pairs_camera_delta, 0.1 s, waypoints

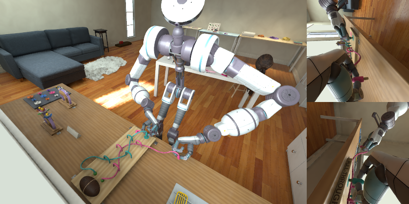R -50 231 975, -48 78 -40, 82 24 -52, 2, tips 24 40 133, 27 71 135, 9 55 79. L 145 334 842, -50 84 -23, 83 37 -42, 3, tips 24 -39 134, 27 -71 136, 9 -55 82. Base. Camera 813, 5 -81 -59

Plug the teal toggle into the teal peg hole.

R: position x=-1 y=+4 z=+4 rotation rx=+0.0 ry=-0.1 rz=+0.2 grip=-2 thumb thumb_x=+2 thumb_y=+13 thumb_z=-6 index index_x=+3 index_y=-12 index_z=-6 middle middle_x=+0 middle_y=+0 middle_z=+1 | L: position x=+0 y=+0 z=-1 rotation rx=+0.0 ry=+0.3 rz=+0.0 grip=-3 thumb thumb_x=+1 thumb_y=-4 thumb_z=-2 index index_x=+1 index_y=+5 index_z=-2 middle middle_x=+0 middle_y=+0 middle_z=+0 | base forward=+0 left=+0 turn_left=+0.0
